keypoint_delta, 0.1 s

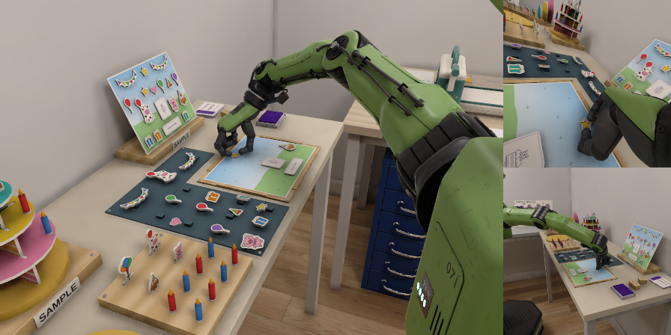R -46 522 942, 0 99 -14, -95 -4 -30, 8, tips 17 30 107, 18 62 109, 6 44 65, -10 42 58. Base. Camera 522, 0 51 86, 100 1 0

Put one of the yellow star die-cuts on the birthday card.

R500501500492499498508500503t499502498i501496498m500500500r500499501
